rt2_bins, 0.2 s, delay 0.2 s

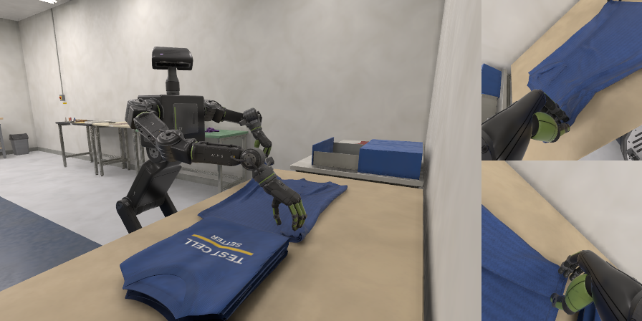R 725 -231 844, 3 0 -100, 99 12 3, 40, tips 15 19 124, 21 75 125, 4 75 125, -13 75 122, -28 77 109. L 378 220 926, -21 0 -98, -98 0 21, 0, tips 15 -38 125, 21 -52 126, 3 -46 124, -13 -47 122, -28 -49 109. Base. Camera 1027 -967 1202, -53 82 -21, 84 54 0

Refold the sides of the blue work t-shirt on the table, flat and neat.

0 128 128 121 128 128 128 148 128 128 128 128 128 128 128 128 128 128 128 128 128 128 128 128 128 128 128 128 128 255 128 128 128 128 128 128 128 128 128 128 128 128 128 128 128 128 128 128
